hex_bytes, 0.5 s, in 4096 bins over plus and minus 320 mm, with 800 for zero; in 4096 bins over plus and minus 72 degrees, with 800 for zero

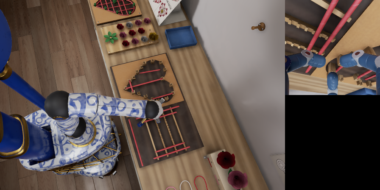R 124 1015 294, 20 94 28, -33 -20 92, 26, tips 0 -21 132, 18 11 133, -18 11 132. Base. Camera 1092, 5 94 34, 100 -6 0

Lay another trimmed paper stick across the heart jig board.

8C671681774399D851D1B800800800800800800800800800800800800
